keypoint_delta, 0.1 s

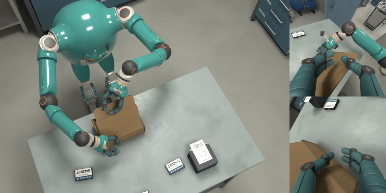R -124 1696 526, 67 74 6, -41 44 -80, 18, tips 0 -18 146, 12 17 146, -12 18 147. L -156 1491 650, -43 64 -63, -89 -22 39, 18, tips 0 18 145, 12 -17 147, -12 -17 147. Base. Camera 2620, 1 90 44, 100 -1 0

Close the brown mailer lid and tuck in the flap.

R510504510497503494503497506t500505500i500496500m500495500 L486529527508504499493496502t500495500i500505500m500505500 B500500500
